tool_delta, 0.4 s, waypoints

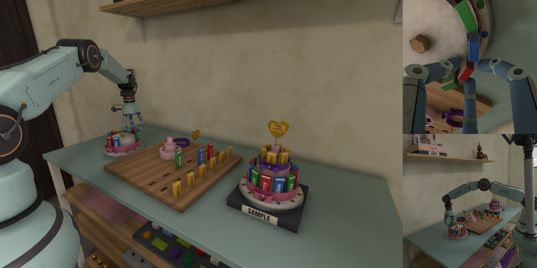R -364 346 1019, 4 100 -4, 52 1 85, 28, tips 0 -24 147, 18 11 146, -18 11 145. Base. Camera 1286, 0 34 94, 100 0 0

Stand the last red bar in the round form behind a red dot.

R492501477500500497505t500499500i503500501m496502501
